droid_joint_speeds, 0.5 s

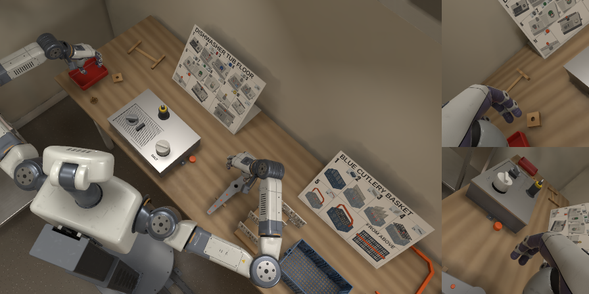R joints 110 98 -104 115 118 -72 -51, 382 -386 166, 0 0 -100, 41 91 0, 64, tips 15 7 125, 24 86 125, 6 86 125, -10 40 66, -22 39 60. L joints 122 67 -118 99 101 -53 2, 576 329 219, 0 0 -100, -88 47 0, 46, tips 15 -16 124, 24 -78 125, 6 -77 125, -10 -40 66, -21 -39 59. Torso joints 698. Base. Camera -139 -394 1478, 41 7 -91, 34 -94 8

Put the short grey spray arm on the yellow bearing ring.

[-0.22, 0.00, -0.38, -0.08, -0.06, 0.47, -0.36, 0.34, 0.000, 0.000, 0.000, 0.000, 0.000, 0.000, 0.000, 0.000, 0.000, 0.000, 0.000, 0.000, 0.000, 0.000, 0.000, 0.00, 0.01, 0.00, 0.01, -0.01, 0.00, 0.01, 0.52, 0.000, 0.000, 0.000, 0.000, 0.000, 0.000, 0.000, 0.000, 0.000, 0.000, 0.000, 0.000, 0.000, 0.000, 0.000, 0.001, 0.000, 0.000, 0.000]
